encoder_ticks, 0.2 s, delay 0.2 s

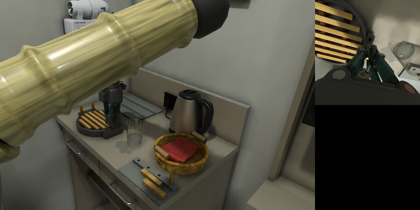R joints 113 7 63 106 108 62 -96, 596 175 76, 0 0 -100, 8 -100 0, 8. Torso joints 548. Base. Camera 202 -564 528, 59 69 -42, 77 -63 5
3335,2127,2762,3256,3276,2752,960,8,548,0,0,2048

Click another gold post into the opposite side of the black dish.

3338,2126,2761,3272,3271,2746,976,0,548,0,0,2048
